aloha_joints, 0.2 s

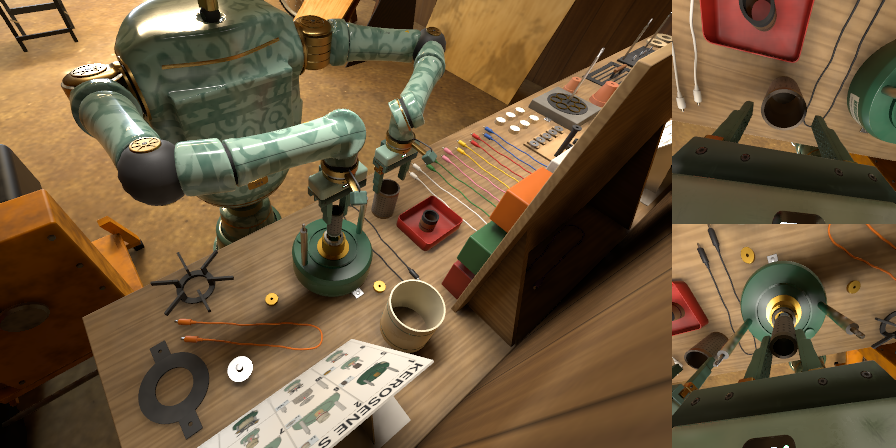R joints 103 4 -93 88 -115 106 51, 423 51 194, 0 0 -100, -1 -100 0, 32. L joints 90 67 -93 128 -128 103 29, 366 283 119, 1 0 -100, 0 -100 0, 82. Torso joints 379. Base. Camera 782 -257 746, -47 41 -78, 60 80 6
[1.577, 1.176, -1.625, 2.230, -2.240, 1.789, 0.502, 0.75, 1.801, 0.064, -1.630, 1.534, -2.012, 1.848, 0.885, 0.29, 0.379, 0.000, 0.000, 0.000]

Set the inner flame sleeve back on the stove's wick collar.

[1.564, 1.173, -1.630, 2.228, -2.253, 1.779, 0.510, 0.75, 1.791, 0.066, -1.635, 1.540, -2.018, 1.839, 0.893, 0.20, 0.379, 0.000, 0.000, 0.000]
